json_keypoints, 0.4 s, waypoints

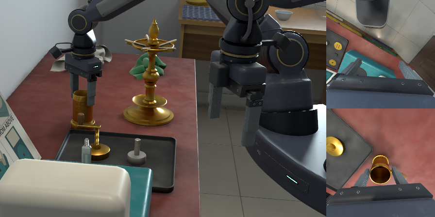R 503 -492 94, 0 0 -100, 36 -93 0, 65. L 417 156 281, 0 0 -100, 0 100 0, 110. Base. Camera 892 903 656, -39 -84 -37, -92 39 7
{"right": {"points": [503.4, -492.5, 214.0, 487.8, -453.0, 94.0, 518.6, -532.0, 93.9]}, "left": {"points": [417.5, 156.2, 401.2, 417.4, 221.1, 281.2, 417.3, 91.1, 281.2]}, "base": [0.0, 0.0, 0.000]}

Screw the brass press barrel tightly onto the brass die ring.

{"right": {"points": [503.7, -492.0, 214.5, 462.4, -480.8, 94.6, 544.2, -503.3, 94.4]}, "left": {"points": [417.3, 155.7, 401.3, 417.3, 220.6, 281.2, 417.2, 90.6, 281.3]}, "base": [0.1, -0.2, 0.001]}
